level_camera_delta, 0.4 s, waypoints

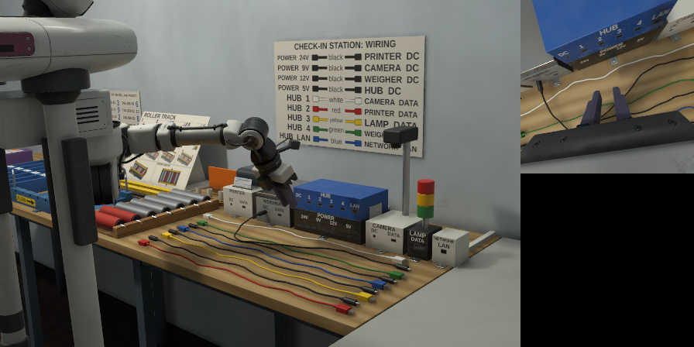R 60 407 1518, 37 87 32, 63 1 -77, 22. Base. Camera 523, -1 21 98, 100 4 0

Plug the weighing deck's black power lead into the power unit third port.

R569514445500552499500 B500500500
